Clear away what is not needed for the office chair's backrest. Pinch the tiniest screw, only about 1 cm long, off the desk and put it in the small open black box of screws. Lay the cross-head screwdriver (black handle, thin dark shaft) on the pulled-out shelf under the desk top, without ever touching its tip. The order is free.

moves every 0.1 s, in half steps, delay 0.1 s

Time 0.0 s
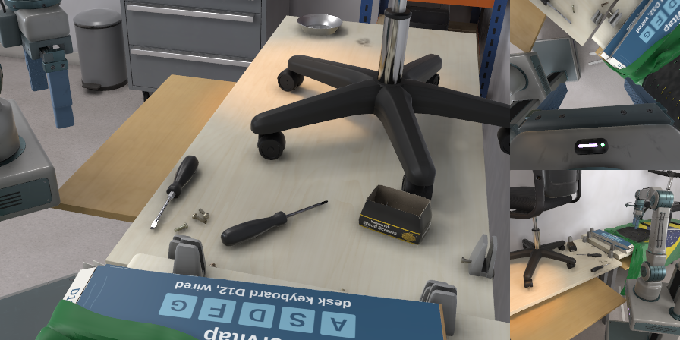C531 R435588431499600500549500413110e384524502

hold
R505504504
R512512508500500500490
R525524514
R540538521500498500482
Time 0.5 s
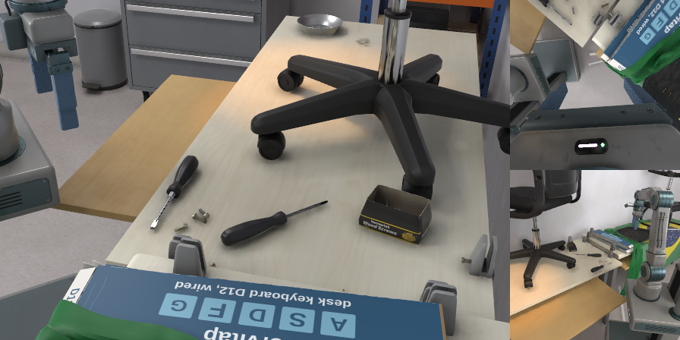C531 R436590432499600500549500413100e384524502

R555550531
R564560536500498500490
R570564539500496500500
R571568540501496498490
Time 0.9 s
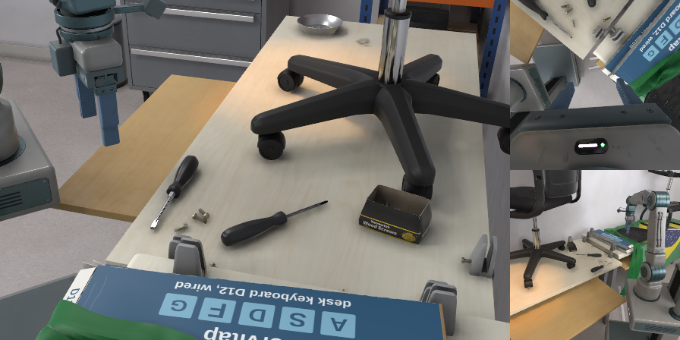C531 R449602439499600500551500414080e389525501

R571566540
R570566539500498500490
R570566539
R570566539498498499494
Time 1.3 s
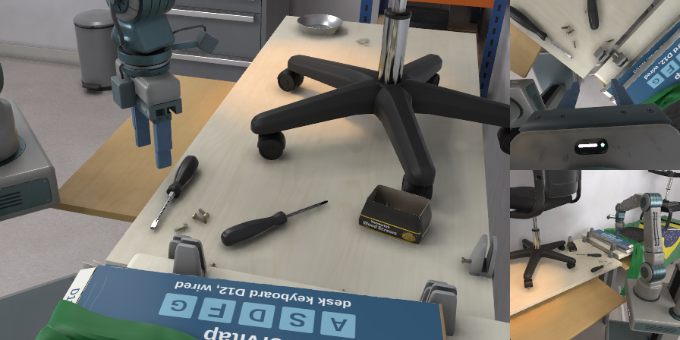C531 R465617448499600500553501415060e398529499

R570566539500496497500
R570568539501496498500
R568570537
R567570536500498500500
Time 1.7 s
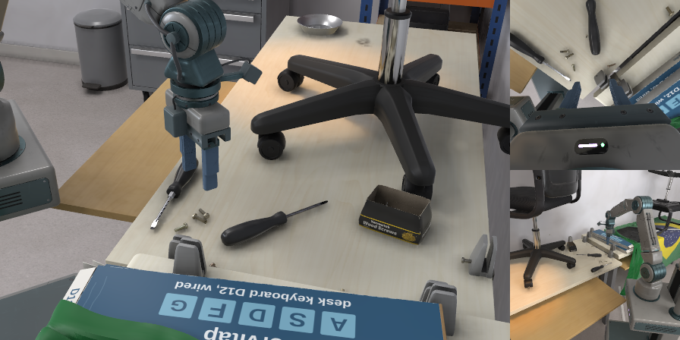C531 R480632456499600500555500416054e410535497

R558568534
R549562529500498497500
R536548520500498497500
R522530511
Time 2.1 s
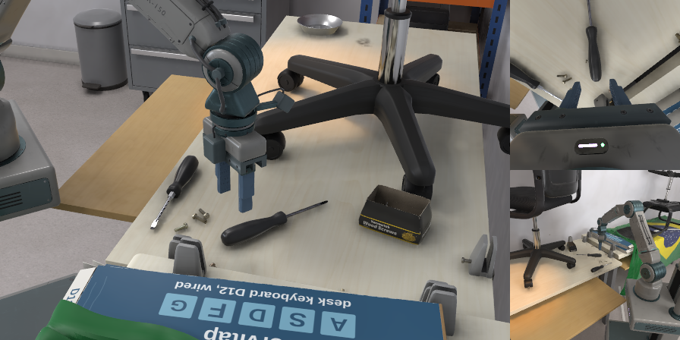C531 R492646463500600500556500417054e422543496

R510516506
hold
R500500500
hold
hold
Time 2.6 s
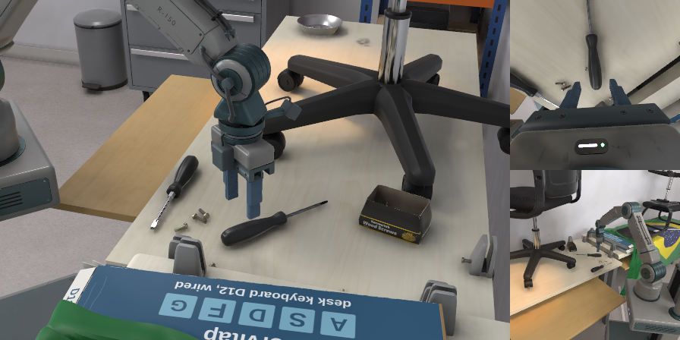C531 R494649464500600500556500417054e426545496

R500506500
R500516500
R498532499500498500500
R498550499
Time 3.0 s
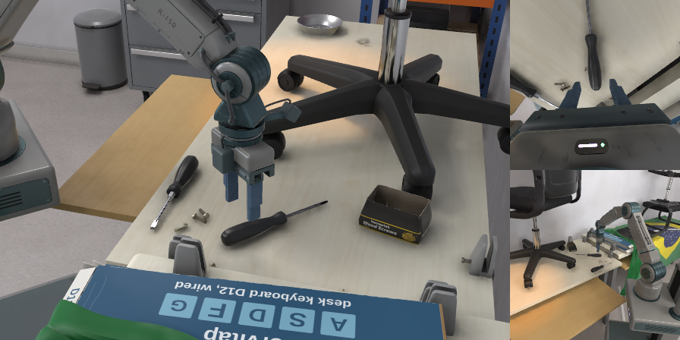C531 R494651464500600500556500417054e426546495

R498554499
R500546500
R500532500
R500522500
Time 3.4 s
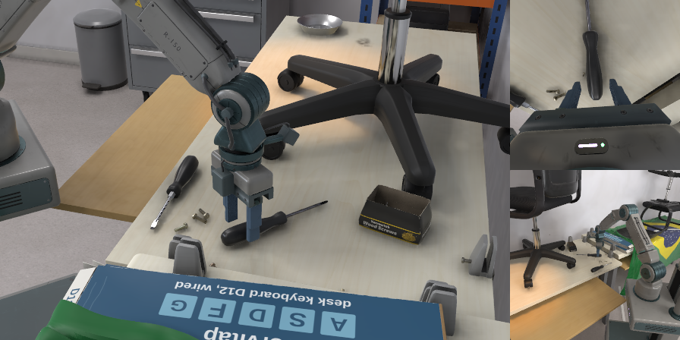C531 R494661463500600500557500418054e430550493

R500512500
hold
hold
R500498500499500502460
